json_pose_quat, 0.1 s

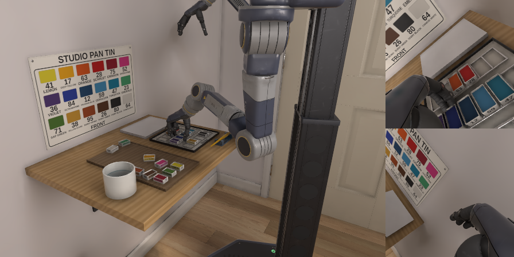R 365 -383 409, 0 0 -100, 100 0 0, 96, tips 15 -12 123, 21 106 124, 4 106 125, -13 107 122, -28 104 102. L 368 -93 23, 2 -1 -100, -93 36 -2, 35, tips 14 -21 124, 23 -71 125, 6 -71 125, -10 -43 56, -22 -42 51. Base. Camera 117 965 495, 17 -91 -37, -98 -18 0
{"right": {"position": [0.365, -0.383, 0.409], "rotation": [0.001, -0.707, -0.707, 0.000], "gripper": 0.096, "thumb": [0.015, -0.012, 0.123], "index": [0.021, 0.106, 0.124], "middle": [0.004, 0.106, 0.125], "ring": [-0.013, 0.107, 0.122], "little": [-0.028, 0.104, 0.102]}, "left": {"position": [0.368, -0.093, 0.023], "rotation": [0.005, -0.564, 0.826, -0.010], "gripper": 0.035, "thumb": [0.014, -0.021, 0.124], "index": [0.023, -0.071, 0.125], "middle": [0.006, -0.071, 0.125], "ring": [-0.010, -0.043, 0.056], "little": [-0.022, -0.042, 0.051]}, "base": [0.000, 0.000, 0.000]}

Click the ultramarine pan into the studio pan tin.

{"right": {"position": [0.367, -0.384, 0.409]}, "left": {"position": [0.368, -0.093, 0.024], "rotation": [0.005, -0.564, 0.826, -0.007], "gripper": 0.038, "thumb": [0.014, -0.018, 0.124], "index": [0.023, -0.073, 0.125], "middle": [0.006, -0.072, 0.125], "ring": [-0.011, -0.042, 0.056]}}
